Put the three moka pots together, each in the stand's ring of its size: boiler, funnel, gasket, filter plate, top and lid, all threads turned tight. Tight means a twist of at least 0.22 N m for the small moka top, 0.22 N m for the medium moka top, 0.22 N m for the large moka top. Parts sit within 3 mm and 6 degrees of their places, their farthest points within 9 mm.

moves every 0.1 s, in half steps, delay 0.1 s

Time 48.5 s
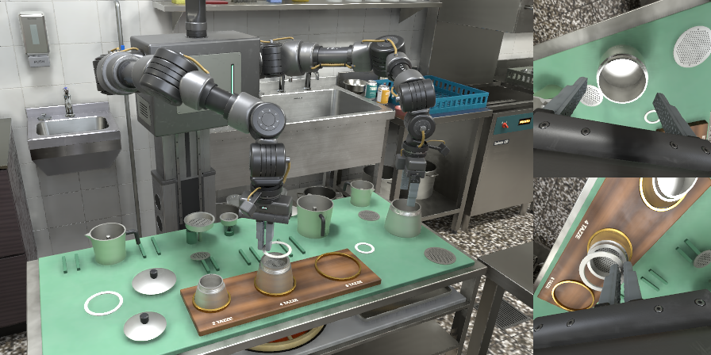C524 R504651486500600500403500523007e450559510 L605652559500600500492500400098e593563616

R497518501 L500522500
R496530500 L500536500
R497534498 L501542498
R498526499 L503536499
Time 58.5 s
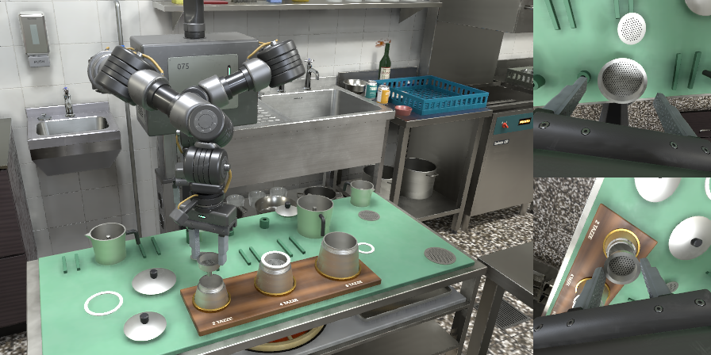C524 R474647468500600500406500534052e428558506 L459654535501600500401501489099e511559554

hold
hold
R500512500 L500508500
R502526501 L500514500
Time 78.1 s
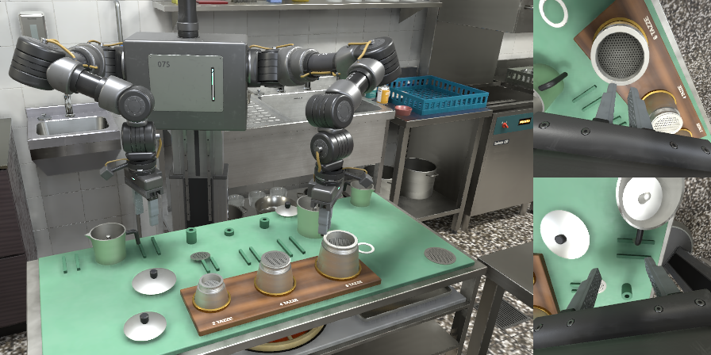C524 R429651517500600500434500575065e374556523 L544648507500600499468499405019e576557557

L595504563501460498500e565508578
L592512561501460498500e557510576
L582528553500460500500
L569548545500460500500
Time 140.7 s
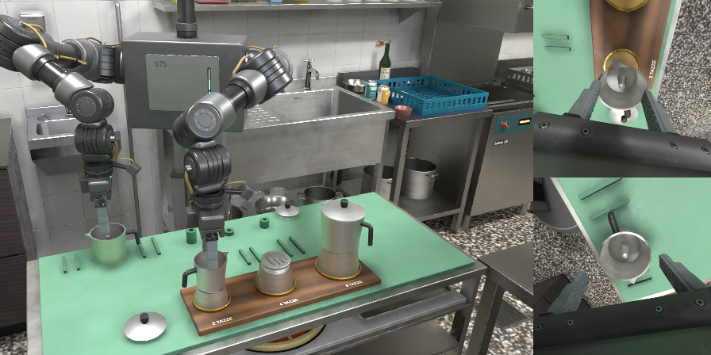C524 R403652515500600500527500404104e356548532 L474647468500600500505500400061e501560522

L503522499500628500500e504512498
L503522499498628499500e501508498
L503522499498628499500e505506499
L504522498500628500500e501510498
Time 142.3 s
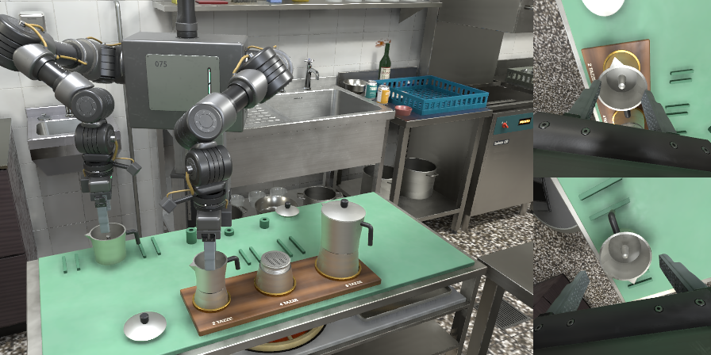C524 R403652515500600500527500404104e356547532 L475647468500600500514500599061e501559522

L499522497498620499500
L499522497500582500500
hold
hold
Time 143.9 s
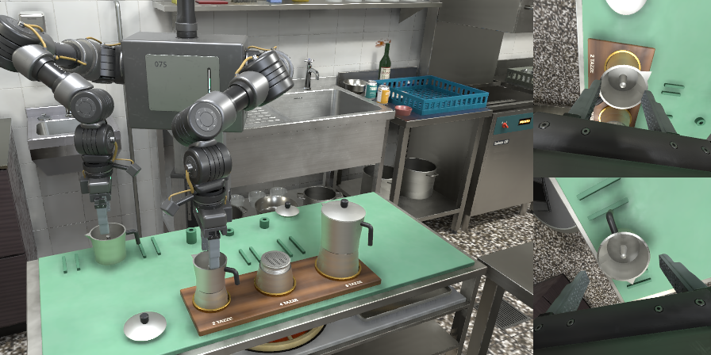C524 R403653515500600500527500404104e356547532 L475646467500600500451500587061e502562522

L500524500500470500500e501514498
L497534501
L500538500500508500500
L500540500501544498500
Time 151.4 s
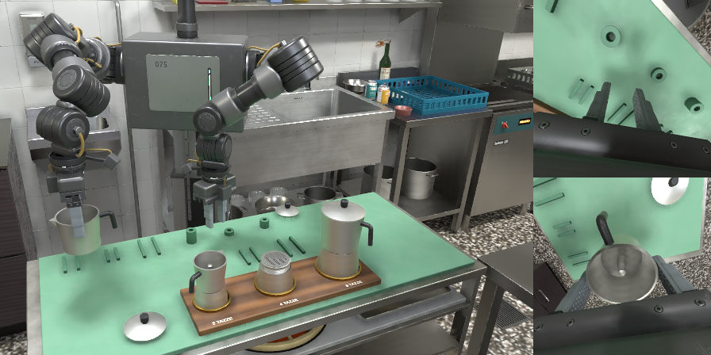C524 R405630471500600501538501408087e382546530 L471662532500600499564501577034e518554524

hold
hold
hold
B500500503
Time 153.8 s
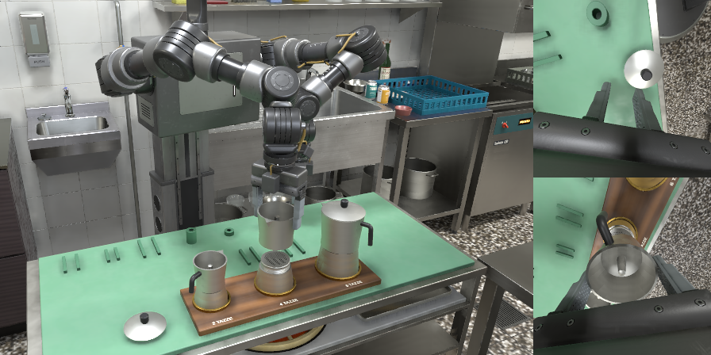C524 R509630481500600500585501448087e456546515 L526662570500600500505500600034e569554590

hold
hold
hold
hold
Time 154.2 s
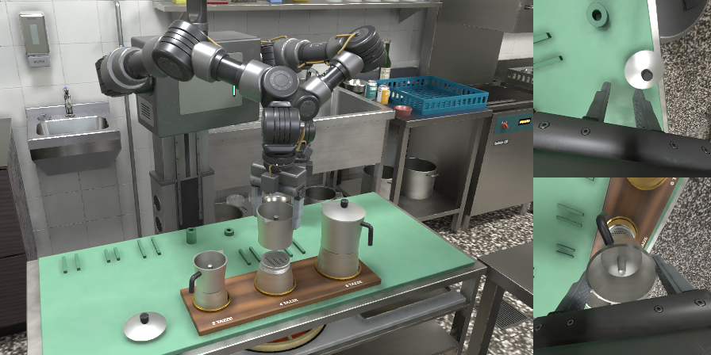C524 R509630481500600500585501448087e456546515 L526663570500600500506500600034e569554590

R500512504500486500500
R501530510500474500500
R504556514500464500500
R504568514501464498500
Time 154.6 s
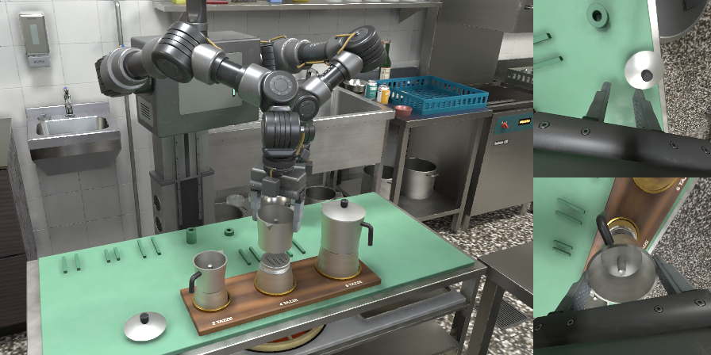C524 R510636483499600500592501461087e456548514 L525662570500600500506500600034e569554590

R502562508501464498500
R498544503500468500500
R497524501498478499500
R499512502
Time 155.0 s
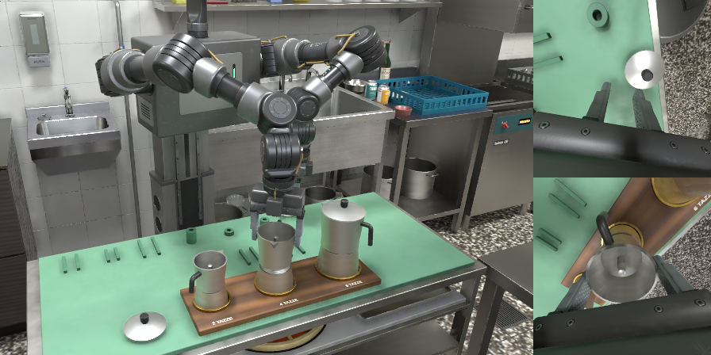C524 R510646484500600500598500481087e456552513 L526663570500600500506500600034e569554590

R500510500
R500512500500508500500
R500512500502546501500
R499512497502590501500
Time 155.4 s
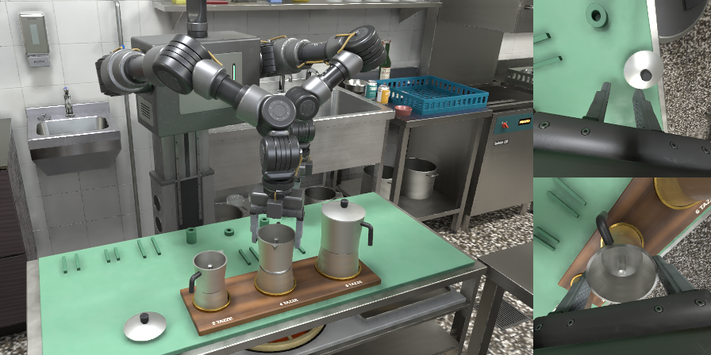C524 R510646484500600500596500472087e457554513 L525662570500600499506501600034e569554590

R501510498500618500500e495542485
R499510497500624500500e495544485
R498510499500626500500e495538488
R498510499500626500500e498530492
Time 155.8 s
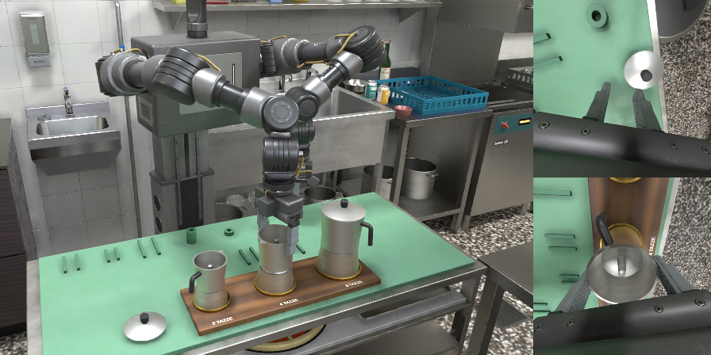C524 R510647484500600500548500412087e456560511 L525662570500600500506500600034e569554590

R498510499500628500500e500524496
R498510499500628500500e499514497
R498510499500626500500e499512497
R498510499500624500500e499510497
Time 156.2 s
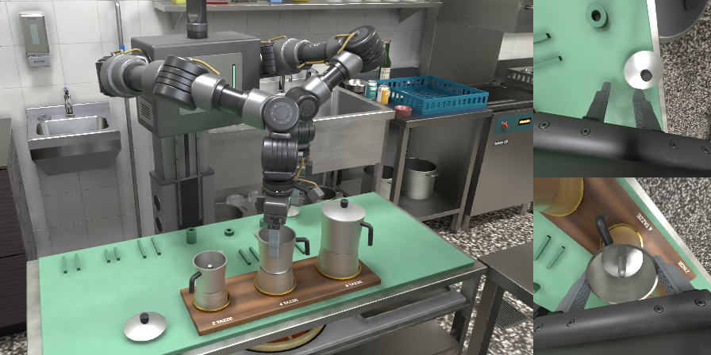C524 R510647484500600500467500406087e456563510 L525662570500600500506500600034e569554590

R498510499502626501500e499508497
R498510499502626501500e500502500
R498510499500626500500e502502501
R498510499500626500500e500504500
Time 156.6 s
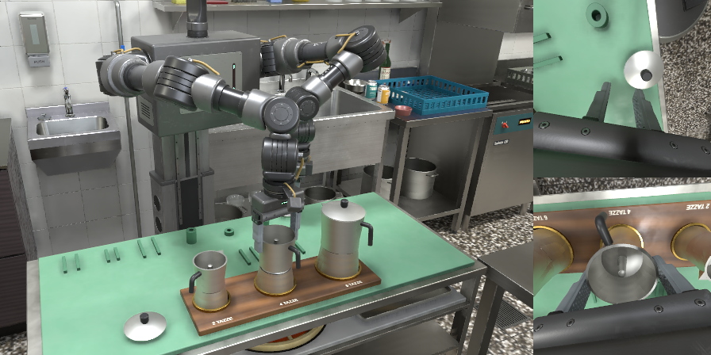C524 R510647484500600500408500461087e456563510 L525663570500600500506500600034e569555590

R498508499500626500500e502504501
R497508498502626501500e499510497
R497508498502626501500e499508497
R497508498502626501500e499508497
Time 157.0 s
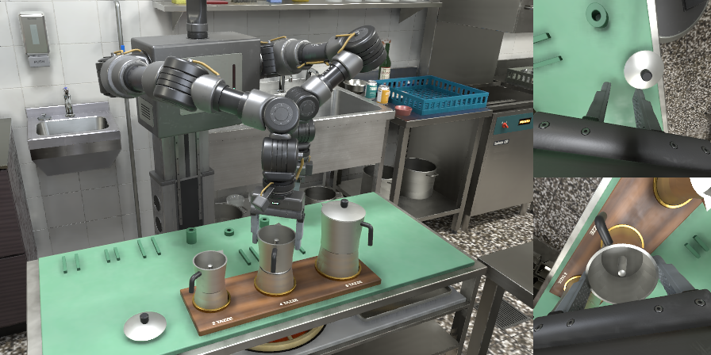C524 R510647484500600500410500543087e456563510 L526662570500600500506500600034e569554590

R497508498500624500500e502502501
R497508498500626500500e500500500
R497508498500626500500e502502501
R497508498500626500500e499506497
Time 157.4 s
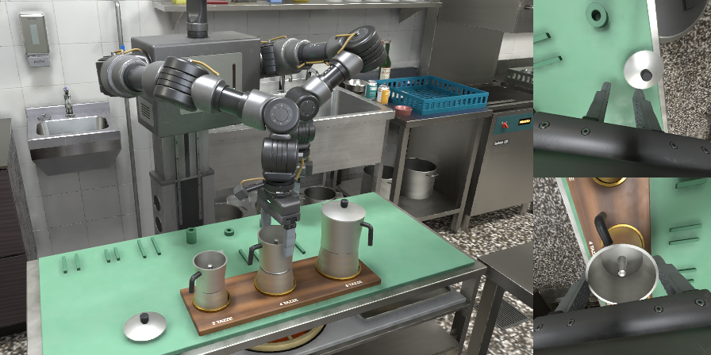C524 R510647484500600500470500595087e456563510 L526662570500600500506500600034e569554590

R497508498500626500500e499506497
R497508498502626501500e502502501
R498508499502628501500e500506500
R498508499500628500500e502506501
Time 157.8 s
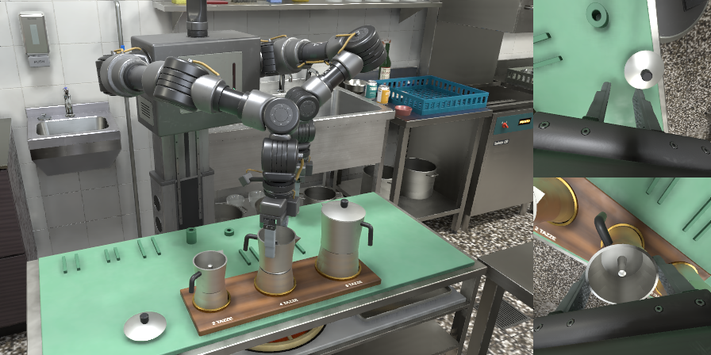C524 R510647484500600500551500586087e456563510 L525663570500600500506500600034e569555590

R498508499500626500500e498510496
R498508499500618500500e498512496
R498502499502580501500
R498500499502536501517
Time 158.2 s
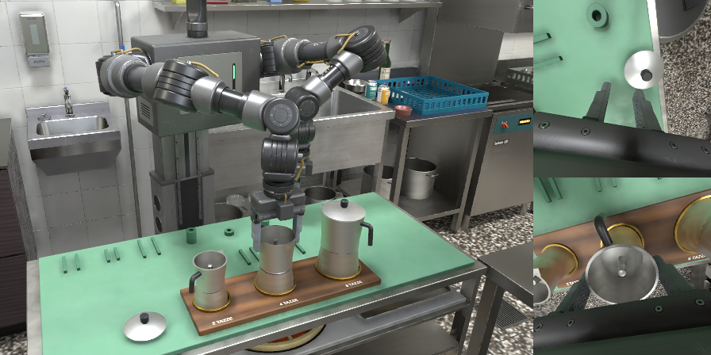C524 R510647484500600500595500530087e456565510 L525663570500600500506500600034e569554590

R498498499
hold
hold
R497494501500498500500
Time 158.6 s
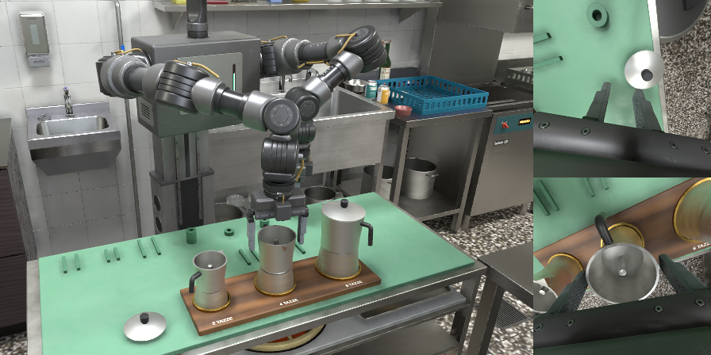C524 R510647484500600500596500527104e456565510 L525662570500600500506500600034e569554590

R499470502500484500500
R500446500500472500500
R500452500500474500500e496456507
Re501478505
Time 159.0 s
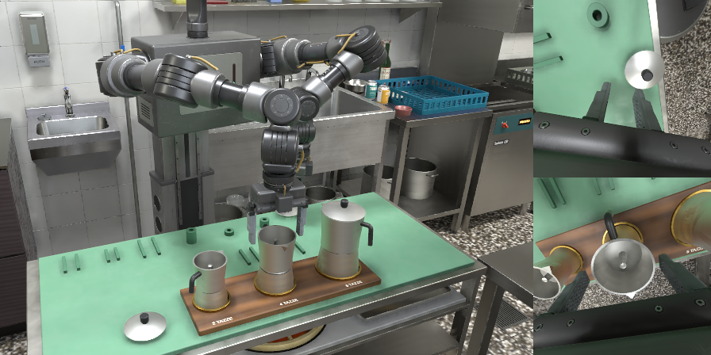C524 R510640484500600500592500539104e456559511 L526662570500600500506500600034e569554590

hold
hold
hold
R500500500
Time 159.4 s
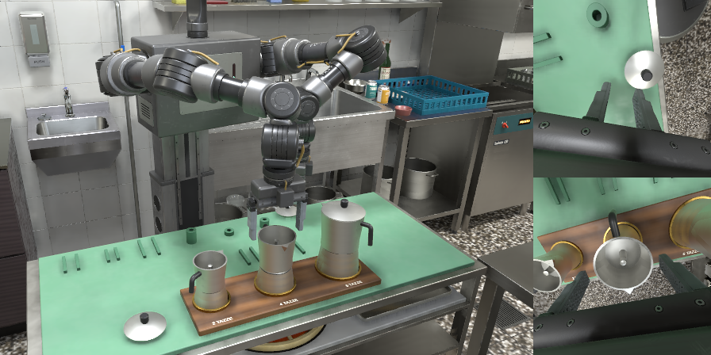C524 R510640484500600500591500541104e456558511 L526663570500600500506500600034e569554590

R499498502500494500471
R499498502498456499500
R500500500498416499500
R501500498500390500500
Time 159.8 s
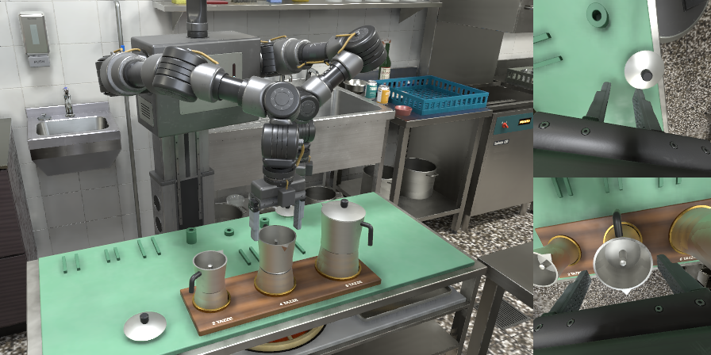C524 R510639484500600500578500563084e455557511 L526662570500600500506500600034e569554590

R500500500500382500500e506472510
R502500501500380500500
R499498502500382500500e498486503
R499498502500382500500
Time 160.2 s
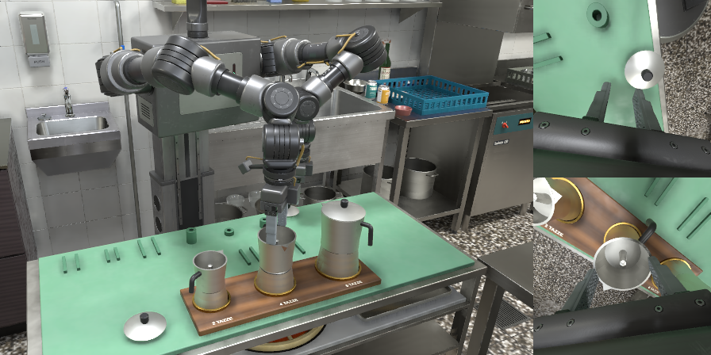C524 R510639484500600500510500599075e456553512 L526663570500600500506500600034e569554590

R498500499500382500500e498500499
R500500500500380500500e498500499
R500500500500382500500e501506498
R500500500500382500500e500502500
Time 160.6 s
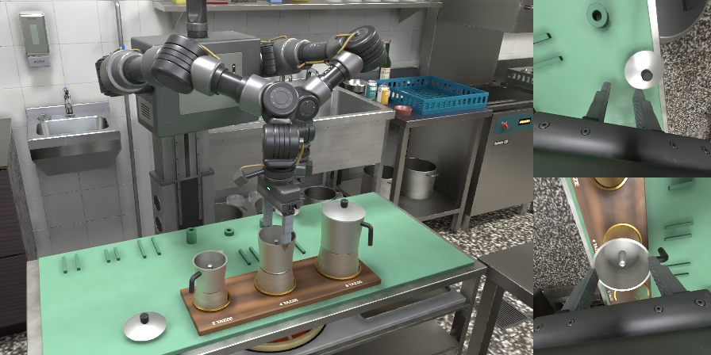C524 R510639484500600500436500577075e455553512 L526662570500600500506500600034e569554590

R500500500500384500500e500502500
R502500501500382500500e502500501
R500498500500382500500e500500500
R500500500500382500500e500500500
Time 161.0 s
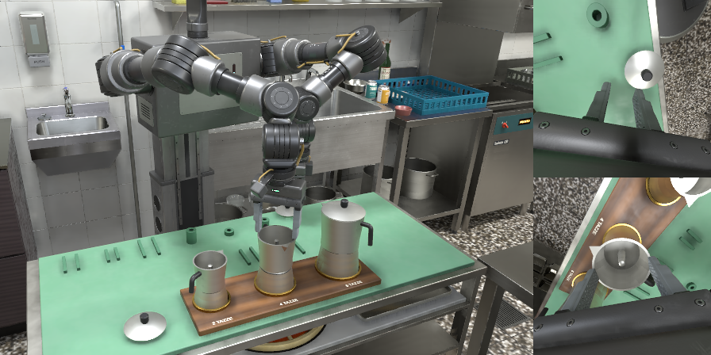C524 R510639484500600500400500509075e456553512 L526662570500600500506500600034e569554590

R500500500500382500500e498500499
R500500500500382500500e500500500
R500500500500382500500e500500500
R500500500500382500500e499496502
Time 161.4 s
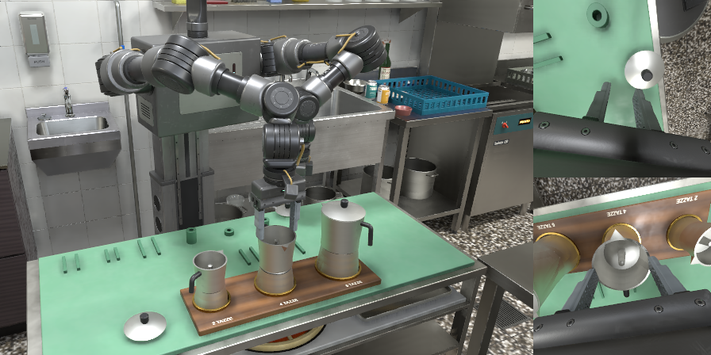C524 R510640484500600500423500436075e456553512 L526663570500600500506500600034e569554590

R502498501500380500500e496498500
R499498502500382500500e498500499
R500500500500382500500e498502499
R500500500500384500500e500500500
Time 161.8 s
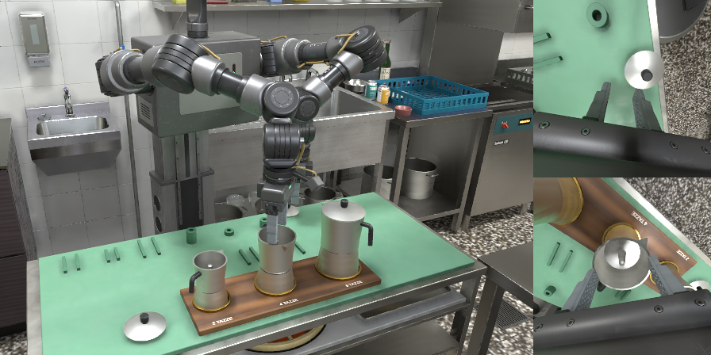C524 R510639484500600500491500400075e456553512 L526662570500600500506500600034e569554590

R500500500500382500500e498500499
R500500500500382500500e500498500
R500500500500382500500e500500500
R500500500500382500500
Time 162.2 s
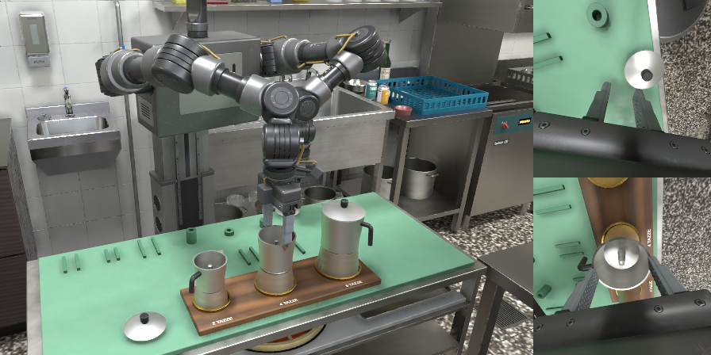C524 R510640484500600500565500424075e456552512 L526662570500600500506500600034e569554590

R500500500500388500500
R499506502500426500500
R499512502500466500500
R500516500
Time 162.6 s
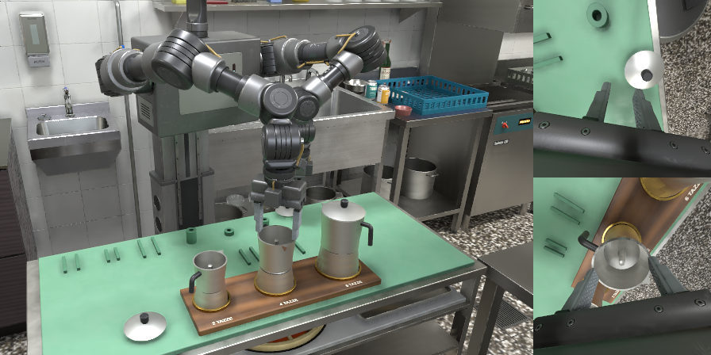C524 R510641484500600500594500467075e456550513 L526662570500600500506500600034e569554590

R500518500500508500500
R501518498500548500500
R501518498500590500500
R501520498500620500500
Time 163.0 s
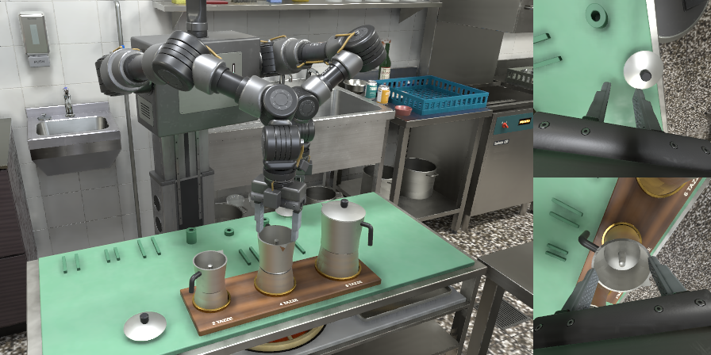C524 R510641484500600500582500443075e456553513 L525662570500600499506501600034e569554590

R500520500500626500500
R500520500500626500500
R498520499500626500500
R498520499500626500500e493520491
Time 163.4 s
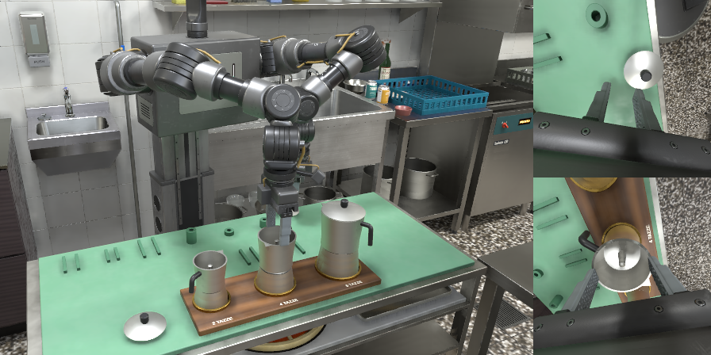C524 R510641484500600500513500401075e457558512 L525662570500600500506501600034e569554590

R498520499500626500500e495516492
R498520499500628500500e496510495
R498520499500628500500e496510495
R500520500500626500500e498510496
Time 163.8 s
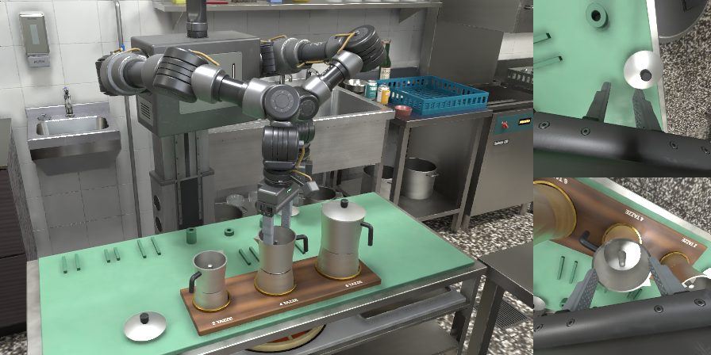C524 R510641484501600499435500424075e456558511 L525662570500600500506500600034e569555590

R500520500500626500500e498508496
R500520500502626501500e499512497
R500520500502626501500e501512498
R500520500502626501500e499512497
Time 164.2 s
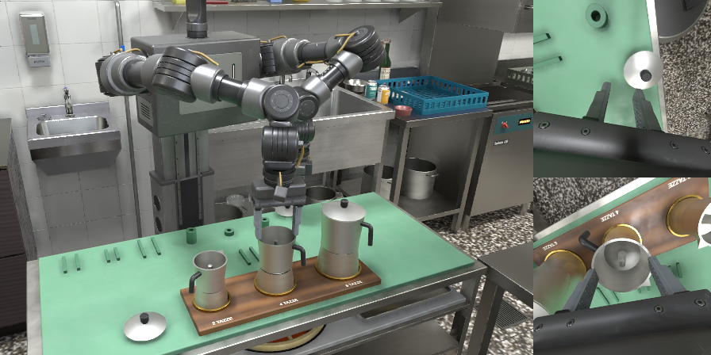C524 R510641484500600499400500496075e456559511 L525662570500600500506501600034e569554590

R500520500500626500500e498510496
R500520500501626498500e496510495
R500520500501626498500e496508495
R500520500501626498500e499512495
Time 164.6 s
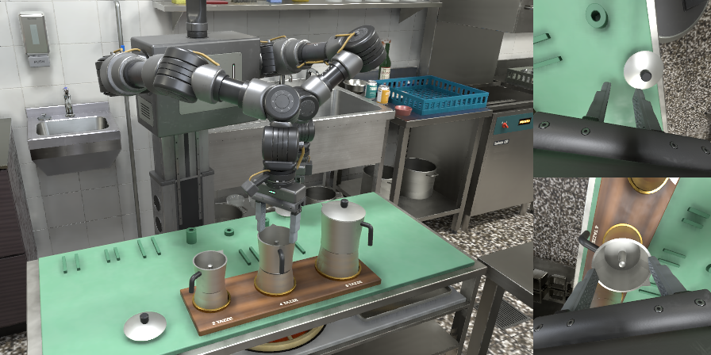C524 R510641484500600500430500571075e456558511 L525662570500600500506500600034e569555590

R500520500500626500500e499514495
R500520500500628500500e496508495
R500520500500628500500e498510496
R500520500500624500500e498510496
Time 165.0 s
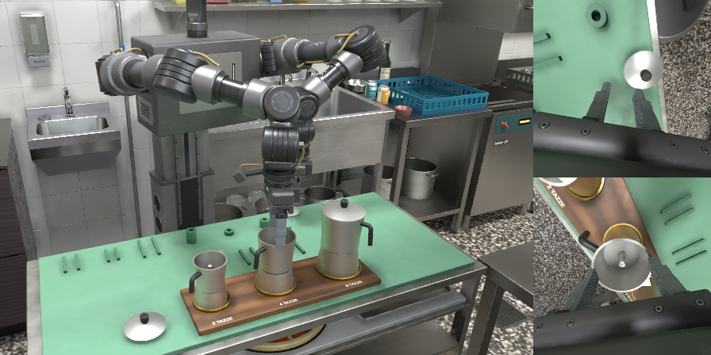C524 R510641484500600500506500600075e456559511 L525662570500600500506500600034e569555590

R501520498500626500500e498510496
R501520498500628500500e498512496
R501520498500626500500e499512497
R501520498500626500500
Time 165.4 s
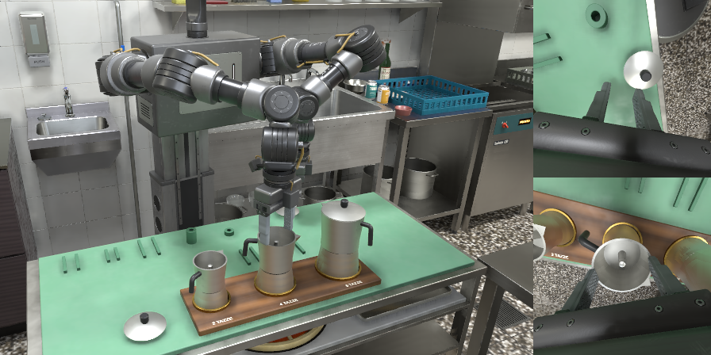C524 R510641484500600499577500563075e456559511 L525662570500600499506501600034e569554590

R501520498500620500500
R501518498500580500500
R501518498500536500500
hold
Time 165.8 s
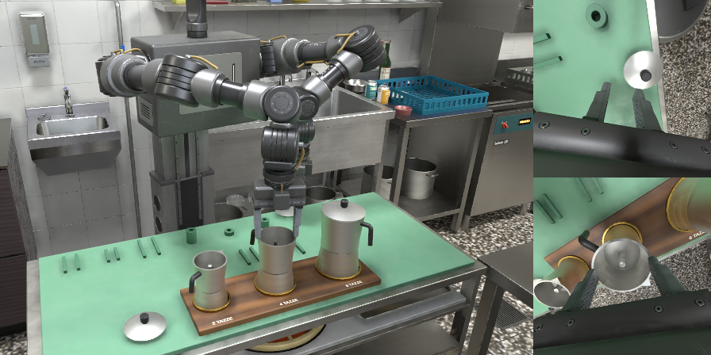C524 R510641484500600499599500513075e456562511 L525662570500600500506501600034e569554590

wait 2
R501502498
R501488498502494501500e496480502
R501486498500460500500e494466503
R499488502500420500500
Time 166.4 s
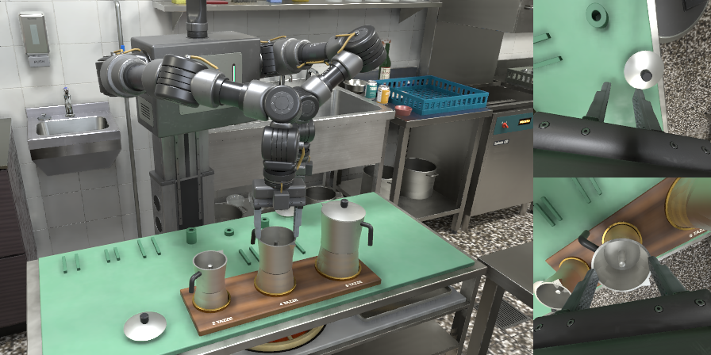C524 R510640484500600500599500516075e456559511 L526663570500600500506500600034e569554590

R498496503500394500500
R499496502500386500500
R500500500500386500500
R501502498500388500500
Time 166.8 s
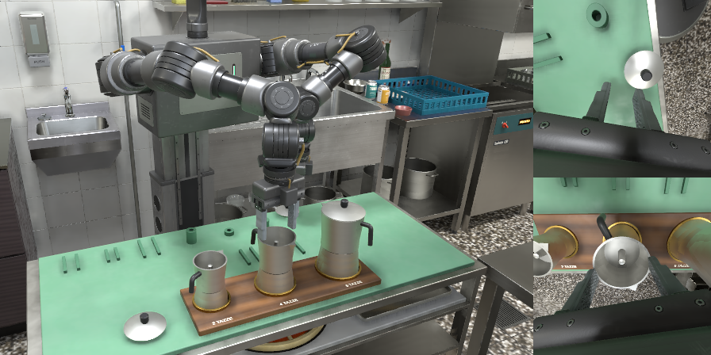C524 R510639484500600499566500575075e455554512 L525662570500600500506500600034e569554590

R500500500500388500500e502488504
R499502502499396502500e502500501
R499510502500430500500
R500524500500468500500
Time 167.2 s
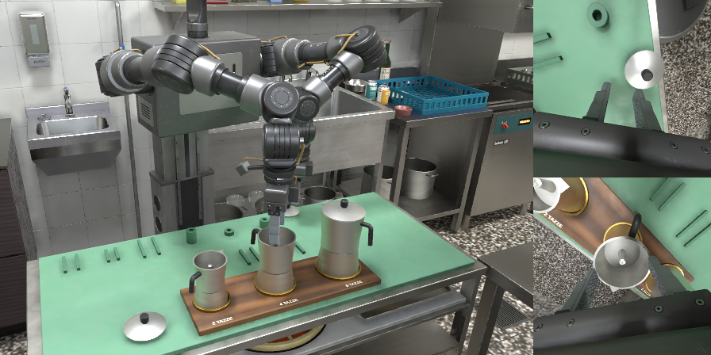C524 R510640484500600499501501600075e456553512 L526662570500600500506500600034e569554590

R501530498
R501532498500506500500
R501532498500542500500
R501534498500582500500
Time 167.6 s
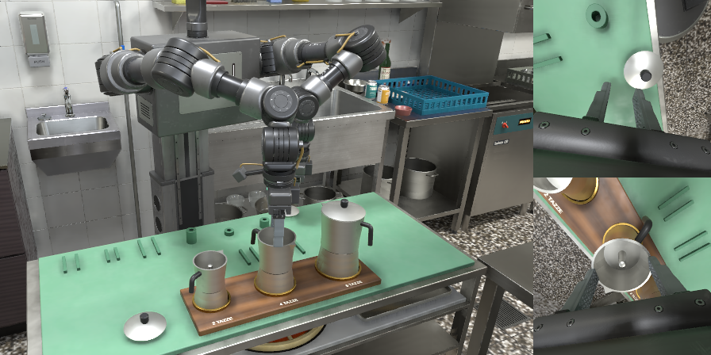C524 R510641484501600500497500600075e456555512 L525662570500600499506501600034e569554590

R501534498500608500500
R501534498502614501500
R501534498502616501500e502528497
R501532498502612501500e500524496
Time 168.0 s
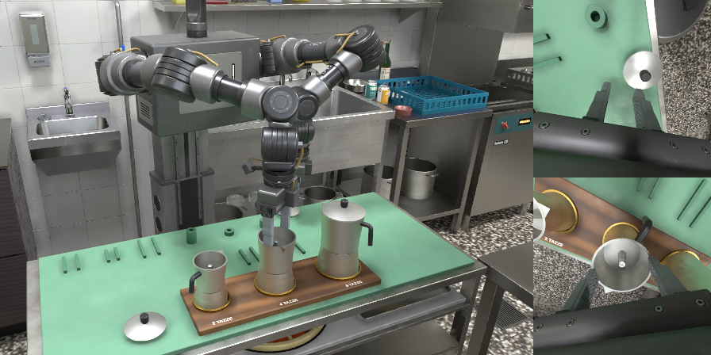C524 R510641484501600499561500579075e456560511 L525662570500600499506501600034e569555590

R501532498500598500500e498528492
R501532498502582501500e500534493
R500532496502562501500e499526495
R500532496502548501500
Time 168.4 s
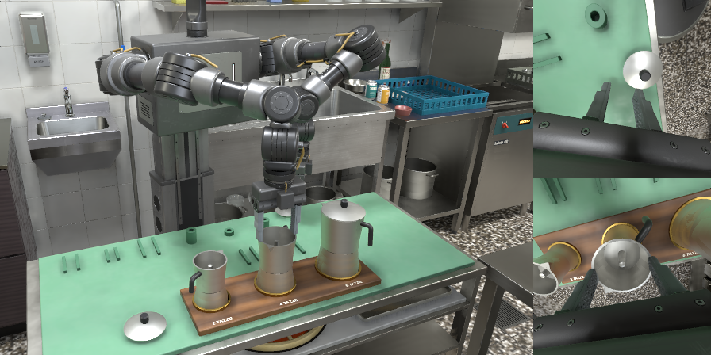C524 R510641484500600499595500531075e457562511 L525662570500600499506501600034e569555590

R499532497500532500500
R499532497500520500500
R500532496502512501500
hold
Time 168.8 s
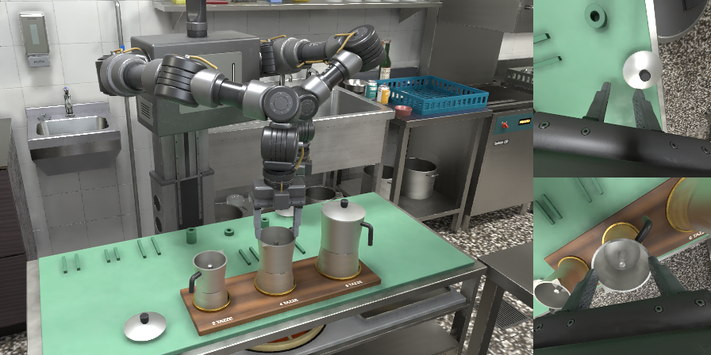C524 R510641484500600499599500514075e456562510 L525662570500600499506501600034e569554590

hold
hold
R502512497
R500494496
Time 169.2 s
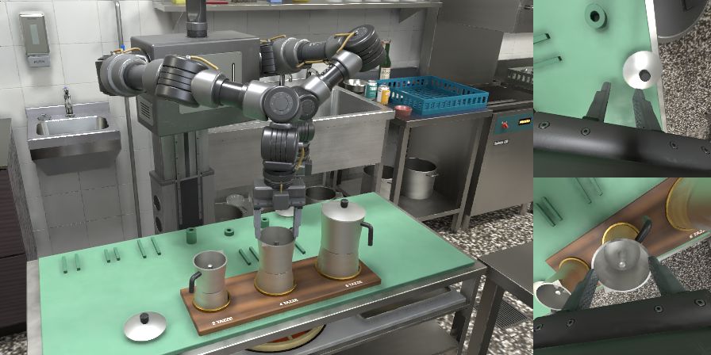C524 R510641484500600499599500513075e457562511 L525662570500600499506501600034e569554590

R497484494500500500500e490478497
R488476493500494500460e481468493
R466472487500482500500
R442474477500470500500
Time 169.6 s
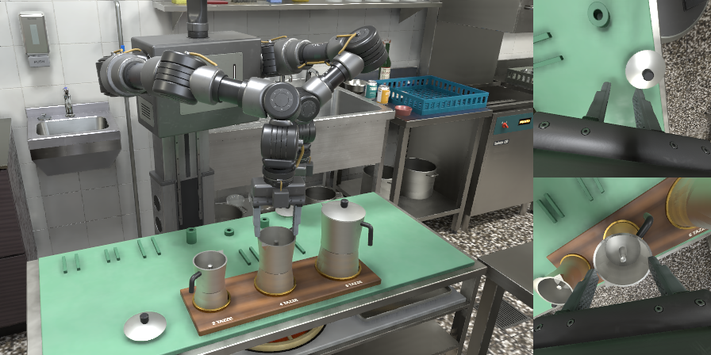C524 R508638483500600500598500518064e453558509 L526663570500600500506500600034e569554590

R420484459500462500500
R406498451500460500500
R395508445500458500500
R396510448500458500500e406484463
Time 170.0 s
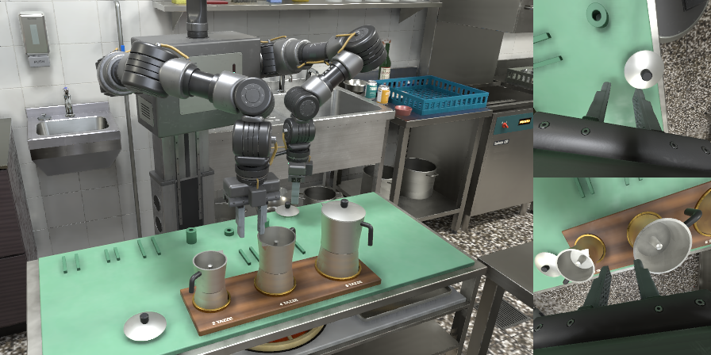C524 R491636474500600499590500543035e437554500 L525662570500600500506500600034e569554590

R396510448500456500500
R395514449500456500500
R398516449500456500500
R396522448500456500500
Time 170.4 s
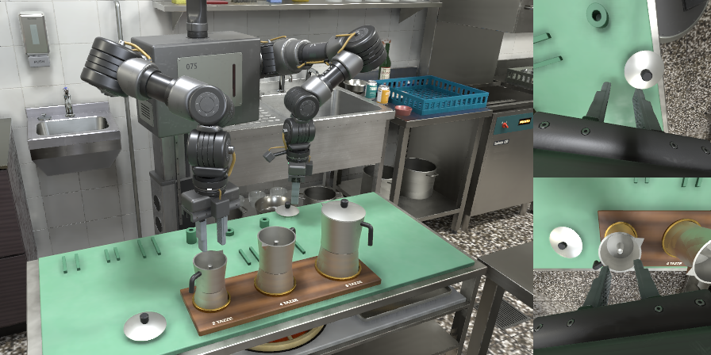C524 R471639464501600499574500567035e420552495 L526662570500600500506500600034e569554590

R398524449501458503500
R401528451499456502500
R414540456500458500500
R425556462500456500500e453542486
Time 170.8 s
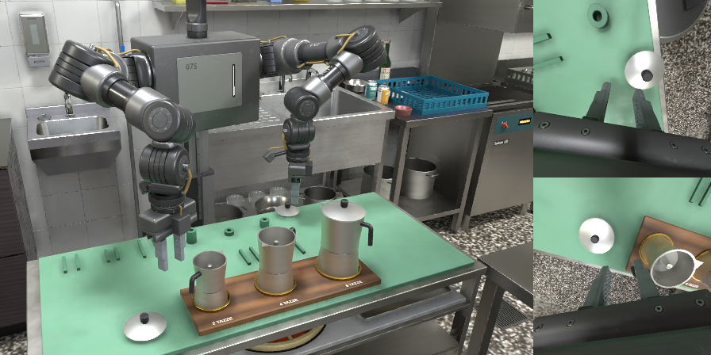C524 R452644454500600499551500586035e407554492 L525662570500600500506500600034e569554590

R440576472500458500500e469556486
R458584477499460502500e477564488
R472574484499470502500e491556492
R485548491500480500500e496540495
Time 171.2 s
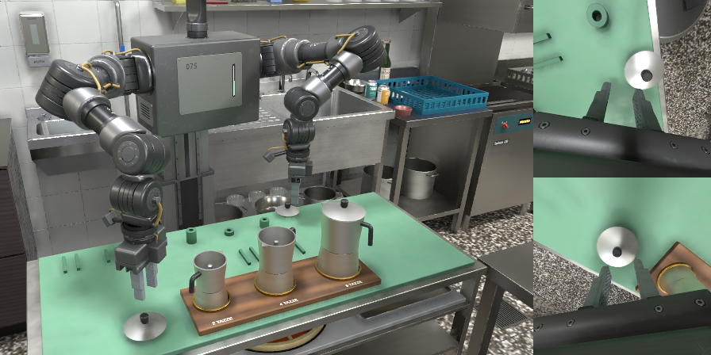C524 R443659450500600500528500596035e402566490 L525663570500600500506500600034e569554590

R492524498500490500500
hold
hold
hold
